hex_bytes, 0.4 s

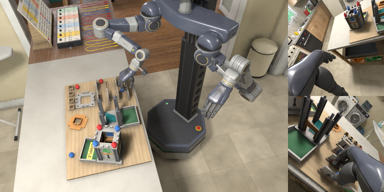R -139 1113 1007, 0 100 0, -94 0 -35, 20, tips 15 29 125, 21 64 125, 4 64 125, -13 65 122, -28 67 109. L 288 940 715, 0 100 0, 74 0 67, 96, tips 15 12 123, 21 -106 124, 4 -106 125, -13 -107 122, -28 -104 102. Base. Camera 1219, -3 77 64, 100 3 0

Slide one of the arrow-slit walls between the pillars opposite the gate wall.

8008098FC800800800CB2800800800800800800800800800800800800800800800800800800800800800000800800800800800800800800800800800800800800800800800800
